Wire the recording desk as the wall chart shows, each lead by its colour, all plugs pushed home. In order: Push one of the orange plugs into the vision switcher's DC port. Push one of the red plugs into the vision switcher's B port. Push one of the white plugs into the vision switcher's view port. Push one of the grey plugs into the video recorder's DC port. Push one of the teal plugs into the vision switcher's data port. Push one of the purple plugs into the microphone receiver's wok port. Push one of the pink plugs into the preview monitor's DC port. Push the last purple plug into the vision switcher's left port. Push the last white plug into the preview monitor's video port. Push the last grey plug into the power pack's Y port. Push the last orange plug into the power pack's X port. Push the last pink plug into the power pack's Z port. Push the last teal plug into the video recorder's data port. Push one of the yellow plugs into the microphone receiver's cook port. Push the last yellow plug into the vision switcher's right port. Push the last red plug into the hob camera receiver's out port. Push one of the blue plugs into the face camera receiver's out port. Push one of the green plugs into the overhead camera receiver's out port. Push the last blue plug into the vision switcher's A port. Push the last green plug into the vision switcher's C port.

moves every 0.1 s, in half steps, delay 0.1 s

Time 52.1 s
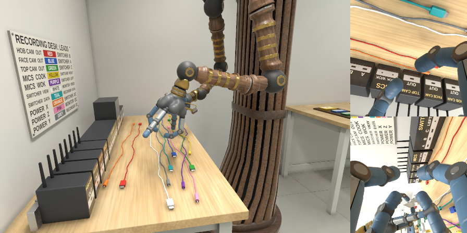C514 R486562542423516438553569451044t500468679i532500679m500532679r468500679e590511668 L482574457458591494585536462032t500526663i646500657m500474662r354500657e611524488

E545477
E557471
E549476
hold
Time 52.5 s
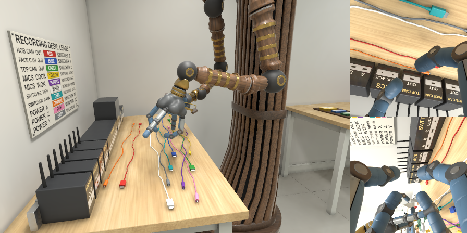C514 R486562542423516438553569451044t500468679i532500679m500532679r468500679e590511668 L482574457458591494585536462032t500526663i646500657m500474662r354500657e611524488

hold
hold
hold
hold
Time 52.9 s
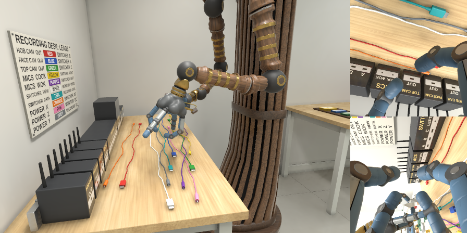C514 R486562542423516438553569451044t500468679i532500679m500532679r468500679e590511668 L482574457458591494585536462032t500526663i646500657m500474662r354500657e611524488

hold
R502502500t500501500i499500500m500499500r501500500 L500502498
R502516502t500506500i495500500m500495500r505500500 L492516483497500493500
R501528506 L481534463496502485500t500496498i497500502m500506497r503500502
R499522506i495500500m500495500r505500500 L466550444495504477500t500498500i500500501m500502500r500500501
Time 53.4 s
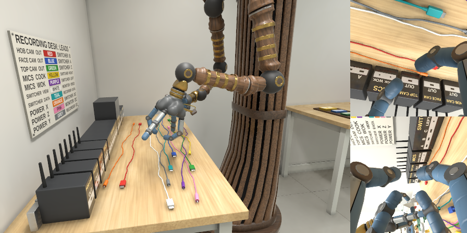C514 R486564542423516438553569451038t500472679i529500679m500529679r471500679e589512668 L481576454461592493586533461032t500526663i646500657m500474662r354500657e609525488

Rt500505498i493500497m500493497r507500497 L457560435496506471500t500498499m500503499
R500502500t500501500i498500500m500498500r502500500 L457554439500508470500t500493496i496500503m500510494r504500503
L461544450505510468500t500499500i501500500m500500501r499500500
L461532464509512469500t500496498i497500503m500505497r503500503
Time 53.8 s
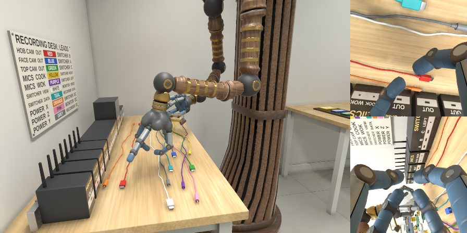C514 R485566543423516438553569451029t500476679i524500678m500524678r476500678e587512668 L473589441481598495588515456019t500520660i643500660m500482659r357500660e584528489

L457522475513514470500t500502502i503500498m500497503r497500498
L456508485516516472500t500498500i497500502m500503499r503500502
L456494495518518474500t500502503i502500498m500496504r498500498e366460492
L465488501515516480500m500497503
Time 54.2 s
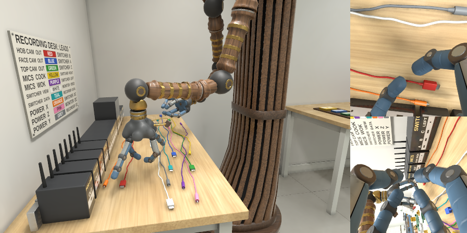C514 R486566543423516438553569451031t500475679i525500679m500525679r475500679e587512668 L464593437502600508584502446018t500520661i643500660m500482660r357500660e553524490

L475486506512512488500
L490490502507506495500t500501500
L498494500
hold
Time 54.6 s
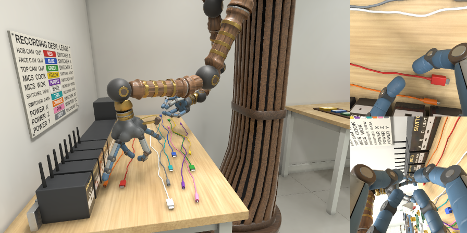C514 R486566543423516438553569451031t500475679i525500679m500525679r475500679e587512668 L459591438511598515580500440023t500522663i645500658m500479663r355500658e537518487

L502498502
L500498502
hold
hold
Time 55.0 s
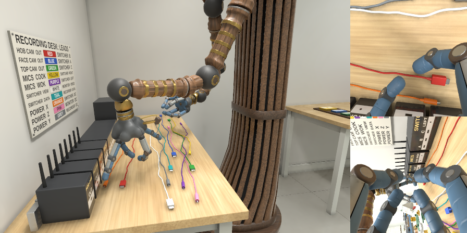C514 R486566543423516438553569451031t500475679i525500679m500525679r475500679e587512668 L459591438511598515580500440024t500522663i645500658m500479663r354500658e537518487

R500500502 L500498502
hold
R502500502
hold
hold
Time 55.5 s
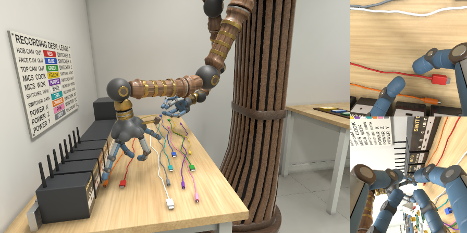C514 R485566543423516438553569451031t500475679i525500679m500525679r475500679e587512668 L459591438511598515580500440024t500522663i645500658m500479663r354500658e536518488

L494504523
L489510547
L488512555500500498500
L486512554
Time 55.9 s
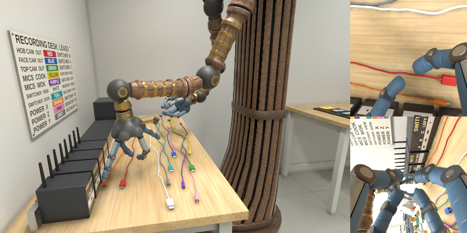C514 R485566543423516438553569451031t500475679i525500679m500525679r475500679e587512669 L457593444511598515580500440024t500522663i645500658m500479663r354500658e537518489

L484510552
L486510553
L486512553
L486512551
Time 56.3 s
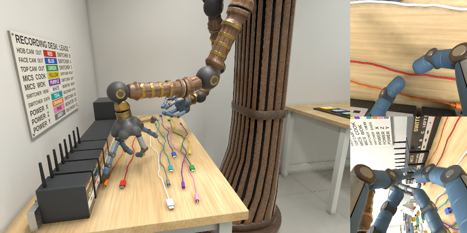C514 R485566543423516438553569451031t500475679i525500679m500525679r475500679e587512669 L454596456512598515580499440024t500522663i645500658m500479663r354500658e538519492

L489514531
L493516509
L492516497
L492518497
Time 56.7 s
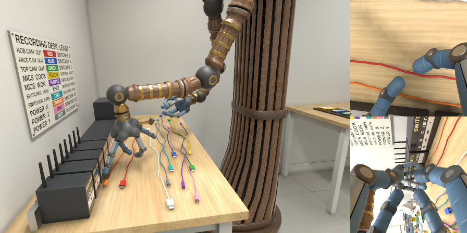C514 R485566543423516438553569451031t500475679i525500679m500525679r475500679e587512669 L451599462512598515580499440024t500522663i645500658m500479663r354500658e537518494

L496516497
L500512500
L500512500r498498498
L500514500
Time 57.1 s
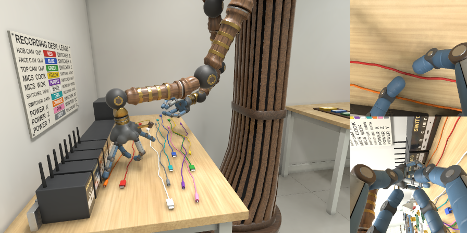C514 R486566543423516438553569451031t500475679i525500679m500525679r475500679e587512669 L450603461512598515581499441024t500522663i645500658m500479663r356501659e535517493

L500512500r497498498
L500510500r498498498
L500510500r497497498
L502506498r496497497
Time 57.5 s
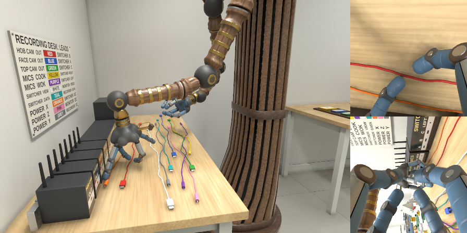C514 R486566543423516438553569451031t500475679i525500679m500525679r475500679e587512669 L450605461511598514581500441024t500522663i645500658m500479663r356501659e536518494

L510504500
L518504501r496497496
L524502502r496498496
L528502502
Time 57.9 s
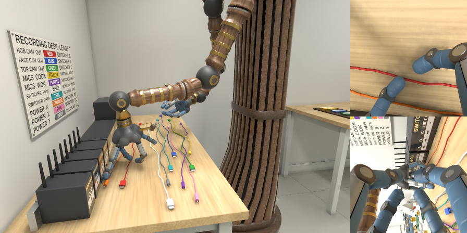C514 R485566543423516438553569451031t500475679i525500679m500525679r475500679e587512668 L452606462510599514580500441024t500522663i645500658m500479663r353498656e538519494

L530502504r497501497
L530500504r497501497
L536500503r498502498
L544502505r499502499
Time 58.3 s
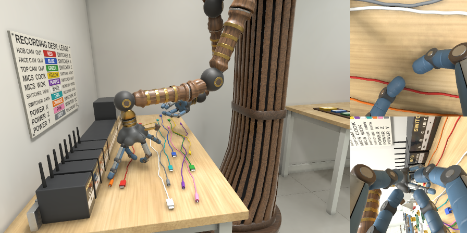C514 R485566543423516438553569451031t500475679i525500679m500525679r475500679e587512669 L459606462511598514580500440024t500522663i645500658m500479663r349498653e545522494

L545500507
L545500507r501501501
L547500507r502501502
L548500505
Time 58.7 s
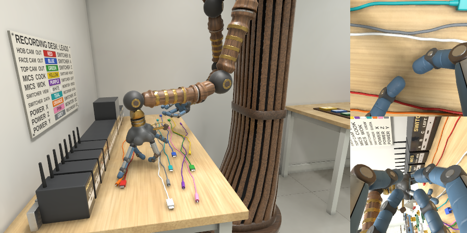C514 R485566543423516438553569451031t500475679i525500679m500525679r475500679e587512669 L467606464511598515580500440024t500522663i645500658m500479663r350500653e553524494

L545500507r502501502
L542498506r502501502
L522490503r502501502
L500478500r502501501
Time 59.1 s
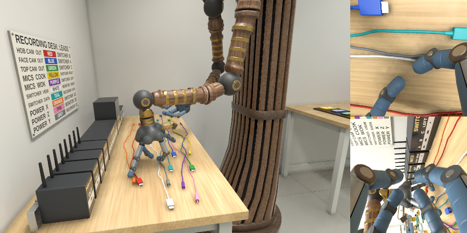C514 R486566543423516438553569451031t500475679i525500679m500525679r475500679e587512669 L476605465511598514580500440024t500522663i645500658m500479663r352500655e564526493

L492470499r504500503
L496470499r501499500
L500472500
L499474496500498500500r497499498
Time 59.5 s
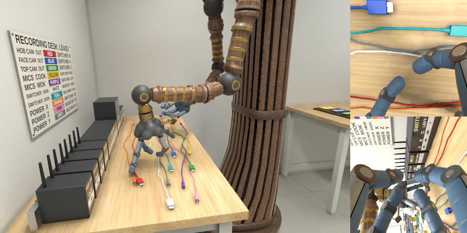C514 R485566543423516438553569451031t500475679i525500679m500525679r475500679e587512668 L474599465512598515580500440024t500522663i645500658m500479663r360500662e563526493

L491486482498490500500
L479498466496482501500r495500496
L467504449493472503500
L461504436491466503500e447488504
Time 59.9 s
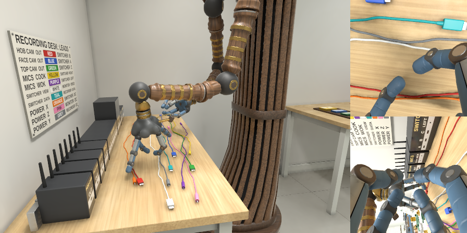C514 R486566543423516438553569451031t500475679i525500679m500525679r475500679e587512668 L471597460510599514586499449024t500522663i646500658m500479663r355500659e560526493

L461502425490464502500r498500498
L461500423490464502500
L466498416488462502500
L468496414487464504500
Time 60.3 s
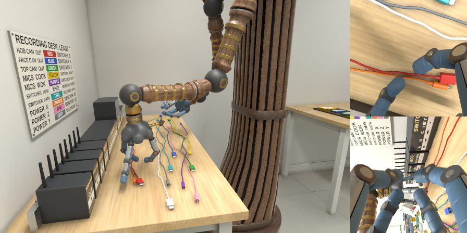C514 R485566543423516438553569451031t500475679i525500679m500525679r475500679e587512668 L462598443505599510597498474024t500522663i646500658m500479663r356500659e547522492

L471494409487464504500
L475492407487464504500
L483490425489472504500
L490492448491482503500
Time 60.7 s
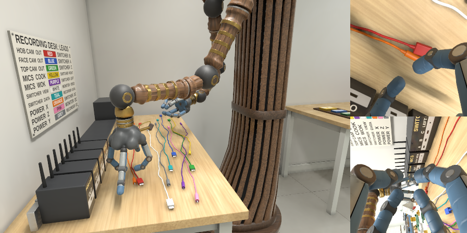C514 R485566543423516438553569451031t500475679i525500679m500525679r475500679e587512669 L455597423501600503600499501024t500522663i646500658m500479663r356500659e536517488

L498494473494490501500
L501496492
L502498500
hold
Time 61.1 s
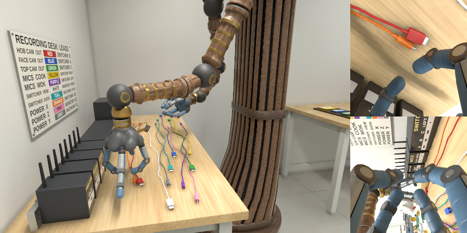C514 R485566543423516438553569451031t500475679i525500679m500525679r475500679e587512669 L454597418501600501600499507024t500522663i646500658m500479663r356500659e533516485

L502500502t500497500m500503500r498500498
L504506513500494502500t500495500m500505500
L504512525500488502500t500495500m500505500
L505516531500488500500t500499499m500503498
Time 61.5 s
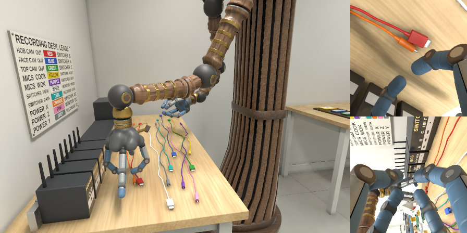C514 R485566543423516438553569451031t500475679i525500679m500525679r475500679e587512669 L455598421500600500599500512015t500517663i646500658m500482663r357500660e535517487

L507516531500488500500t500495497i495500504m500508495r501500500
L508516529500486502500t500499500i500500501m500502499r497500498
L505516531500486502500t500497499i496500503m500505498r499500499
L508516529500488500500t500501502i503500498m500497503r495500496
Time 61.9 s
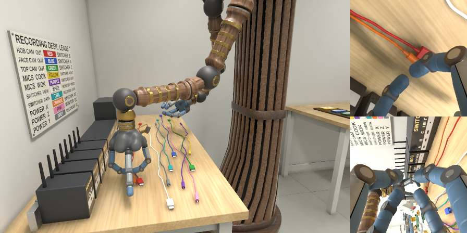C514 R485566543423516438553569451031t500475679i525500679m500525679r475500679e587512669 L456602427500600500598501522008t500515661i643500660m500487661r358500661e539519490

L506516527500490500500r495500496
L504516517500492500500
L503516507
L502516500r499500499
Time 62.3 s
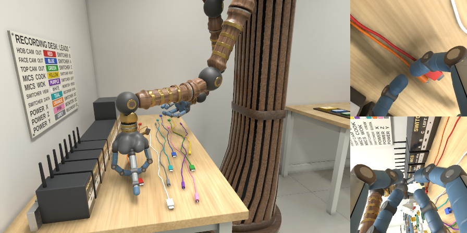C514 R485566543423516438553569451031t500475679i525500679m500525679r475500679e587512669 L456605431500600499596500527011t500515663i646500658m500485663r355500658e541520491

L502514500
L502514500
L502514500t500503500m500497500
Lt500509500m500492500
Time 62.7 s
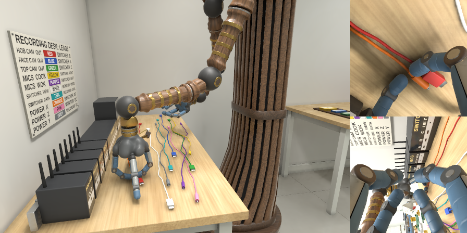C514 R485566543423516438553569451031t500475679i525500679m500525679r475500679e587512669 L456609431500600500596500527011t500515663i646500658m500484663r354500658e540520491

Lt500514501m500489500
Lt500514501
Lt500511502
Lt500507502
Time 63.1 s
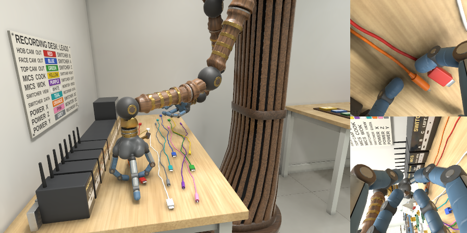C514 R485566543423516438553569451031t500475679i525500679m500525679r475500679e587512669 L456609431500600500596500527036t500529661i646500658m500474663r354500658e540519491

L504500499
L506502487t500503503
L510502473t500501503
L511500465
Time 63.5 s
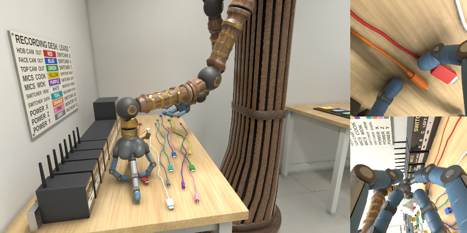C514 R485566543423516438553569451031t500475679i525500679m500525679r475500679e587512669 L457609430500600500596500527038t500531662i646500658m500473663r354500658e539519490

L514502462t500500503
L512502463t500499503e489494492
L514502464t500499502e487494492
L513504466
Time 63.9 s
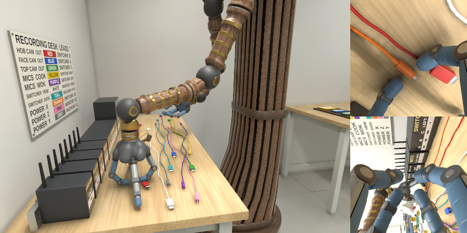C514 R485566543423516438553569451031t500475679i525500679m500525679r475500679e587512669 L459609422500600500596500527036t500528663i646500658m500473663r354500658e537518488

L512504463t500501502
L512502461
L513500466t500499501m500503500
L509492481t500496501m500505500
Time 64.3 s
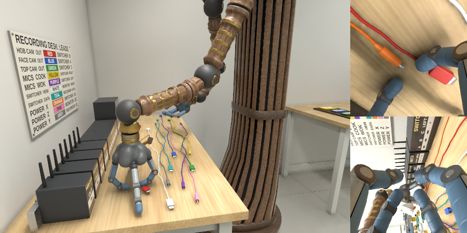C514 R485566543423516438553569451031t500475679i525500679m500525679r475500679e587512669 L461609414500600500596500527033t500526663i646500658m500473663r354500658e535517484

L504482499t500499500m500501499
L501474506t500495497i499500501m500507496r503500502
L501472508t500498499i500500499m500502500r500501500
L498468512t500496498i499500501m500505498r501500501
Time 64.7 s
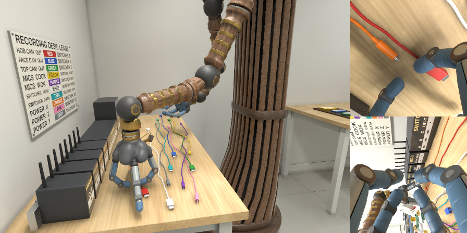C514 R485566543423516438553569451031t500475679i525500679m500525679r475500679e587512669 L461605414500600499596500527024t500522662i645500658m500478661r356500659e536517485

L498464516t500495497i496500503m500508495r506500505
L495464518t500500501i503500497m500499501r499500499
L496466516
L499478510t500503503
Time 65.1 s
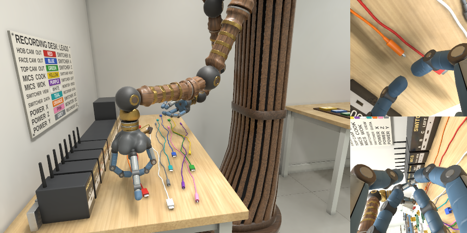C514 R485566543423516438553569451031t500475679i525500679m500525679r475500679e587512669 L460598417500600499596501527018t500520661i643500660m500482660r357500660e538518487

hold
hold
hold
hold
hold
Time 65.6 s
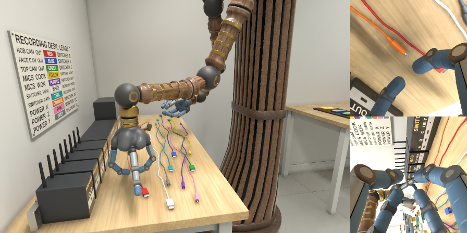C514 R485566543423516438553569451031t500475679i525500679m500525679r475500679e587512669 L460596418500600499596500527023t500521663i646500657m500479662r354500657e538518488

L504498503
hold
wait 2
L499514506
L498528514500502500500
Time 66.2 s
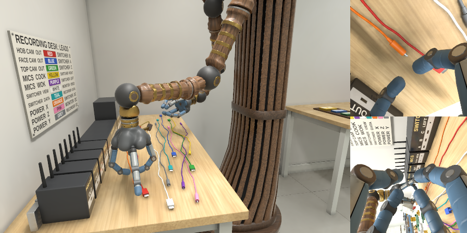C514 R485566543423516438553569451031t500475679i525500679m500525679r475500679e587512669 L460596418500600500596500527023t500521663i646500657m500479662r354500657e538519488

L497540518
L495544518500502502500
L498538512
L501528504
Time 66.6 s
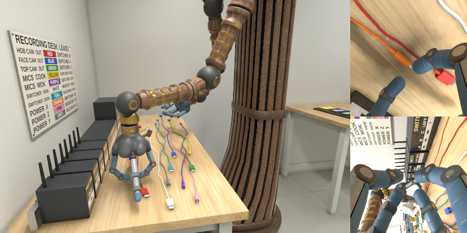C514 R485566543423516438553569451031t500475679i525500679m500525679r475500679e587512669 L459605421500600500597500526023t500522663i646500657m500479662r354500657e538519488

L502522500
L502516500
L502508500
Lt500501501m500504500
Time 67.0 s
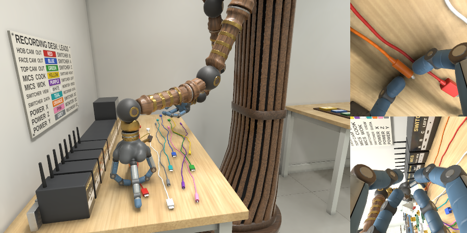C514 R486566543423516438553569451031t500475679i525500679m500525679r475500679e587512669 L459610422500600500597500526023t500521661i646500657m500479662r354500657e538518487

Lt500502502
Lm500505500
Lt500502502m500505500
Lt500502502m500505500
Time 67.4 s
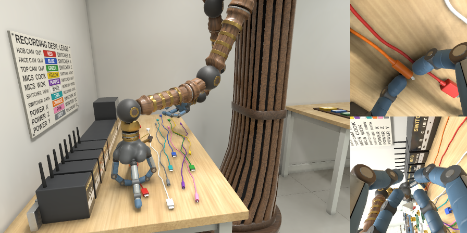C514 R485566543423516438553569451031t500475679i525500679m500525679r475500679e587512668 L459610422500600500597500526019t500521661i646500657m500482663r354500657e538518487

Lm500505500
Lt500503502m500505500
Lm500505500
Lm500505500
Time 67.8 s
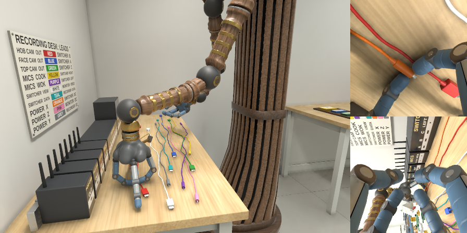C514 R485566543423516438553569451031t500475679i525500679m500525679r475500679e587512668 L459610422500600500597500526014t500522660i646500657m500489663r354500657e538518487

Lm500505500
Lt500503503m500506502
Lm500506501
Lt500500501i499500501m500502497r501500501
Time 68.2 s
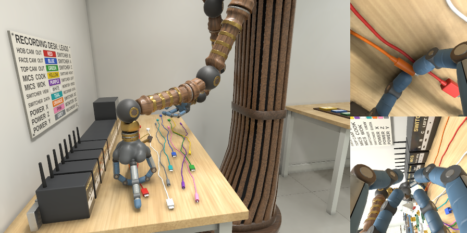C514 R485566543423516438553569451031t500475679i525500679m500525679r475500679e587512668 L459610422500600500597501526010t500523660i646500657m500494663r354500657e538518487

Lt500497500i493500506m500504495r507500506
Lm500505494
Lt500498500i492500506r508500506
Li492500506r508500506
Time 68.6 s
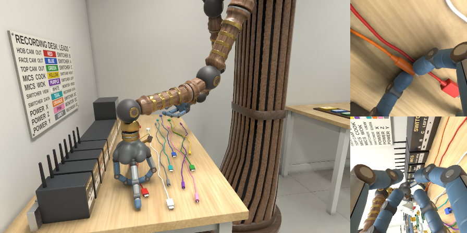C514 R486566543423516438553569451031t500475679i525500679m500525679r475500679e587512668 L459610422500600500597500526007t500522660i640500662m500495663r360500662e538518487

Li492500506m500505496r508500506
Li492500506r508500505
Lr508500505
L502502500i492500506r508500505
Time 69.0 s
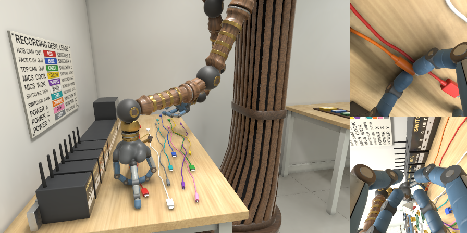C514 R486566543423516438553569451031t500475679i525500679m500525679r475500679e587512668 L459610422499600500597501526008t500522660i637500665m500495662r364500666e538518487

L502496500r508500505
L504488501
L504482501t500498500i493500505m500504497r508500505
L504476501i497500502r507500504
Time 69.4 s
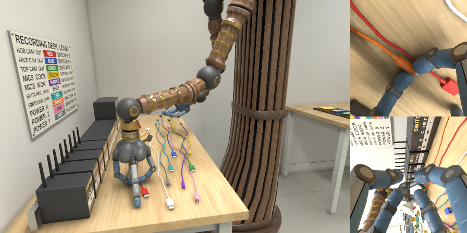C514 R485566543423516438553569451031t500475679i525500679m500525679r475500679e587512669 L459608422499600500597501526007t500523661i631500669m500496662r371500670e539519488

L502470500
L502466500t500498499i502500499m500504498
L500464500t500497498i499500500m500505497r503500502
L500472500r504500502
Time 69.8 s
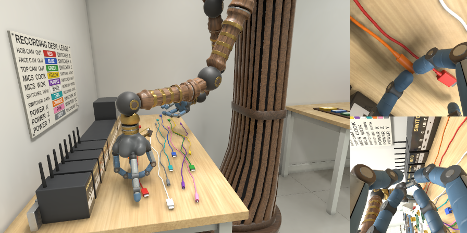C514 R485566543423516438553569451031t500475679i525500679m500525679r475500679e587512669 L459603422499600499597501526006t500522662i630500671m500496662r377500673e539519488

Li498500501r505500503
L502496500i494500503r505500502
Li493500504
hold
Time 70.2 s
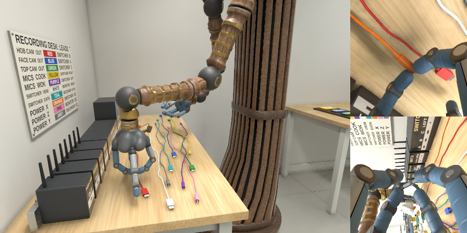C514 R485566543423516438553569451031t500475679i525500679m500525679r475500679e587512669 L459599422499600500597501526006t500522662i627500672m500497662r382500676e539519489

L503496509500504502500t500495497i496500502m500507495e503500509
L505488523499510508500i497500501m500509494
L508478540498516516500
L512472552499522522500t500494496i497500501m500509493r501500501
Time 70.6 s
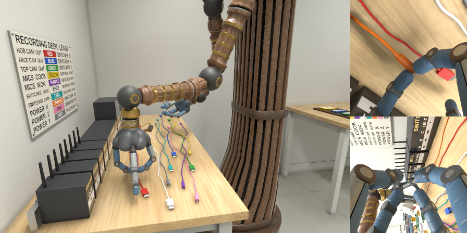C514 R485566543423516438553569451031t500475679i525500679m500525679r475500679e587512669 L459598425495600499598505521006t500523662i619500676m500497662r384500676e547522491

L511470560500526524500i497500501
L511470562502528527500
L511472562504526527500
L511474562504526527500
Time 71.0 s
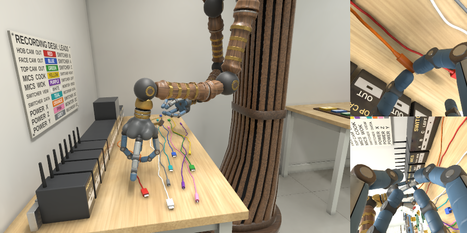C514 R486566543423516438553569451031t500475679i525500679m500525679r475500679e587512669 L460592436479598500598520505006t500523663i616500677m500497663r384500677e563526492

L509474562506528527500
L511474562508528527500
L511476562510528528500
L511476562510526528500
